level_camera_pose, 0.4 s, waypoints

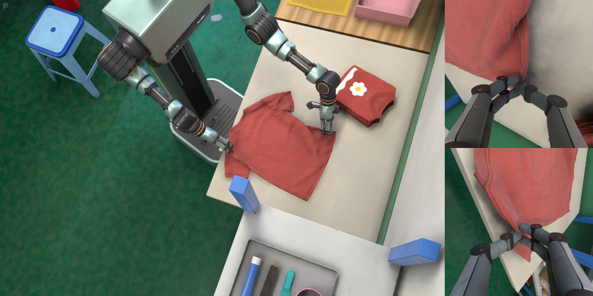R -250 1656 516, 60 74 -31, 62 -67 -40, 0, tips 0 -4 142, 12 7 144, -12 7 145. L 157 1661 573, 3 88 -47, 40 43 81, 0, tips 0 4 142, 12 -7 145, -12 -4 144. Base. Camera 1695, -15 94 30, 99 16 0
R438914379560574469562433460000t500500500i500500500m500500500 L539915393503588453540543581000t500500500i500500500m500500500 B500500500

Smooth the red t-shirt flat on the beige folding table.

Rt500516491i500486494m500485493 L544914392505587451549541577000t500484491i500517492m500514493
